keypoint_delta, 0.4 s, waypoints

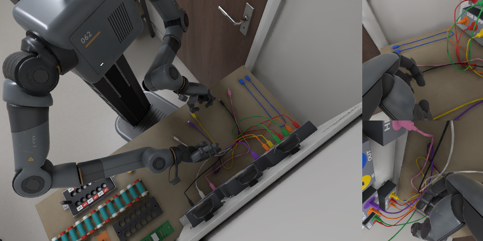R 63 771 162, 91 -20 36, 21 98 1, 24, tips 17 27 124, 25 67 125, 6 67 124, -13 40 67. L 21 795 324, 11 89 -44, -83 -16 -53, 13, tips 17 -26 108, 26 -66 109, 6 -44 75, -13 -40 66. Base. Camera 911, -7 94 33, 100 8 0

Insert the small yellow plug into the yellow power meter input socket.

R501501500500504500498495500t500499500i500500500m500501500r500500500 L447572518499516533509509536t499500501i500500500m500500500r500500500 B500500500
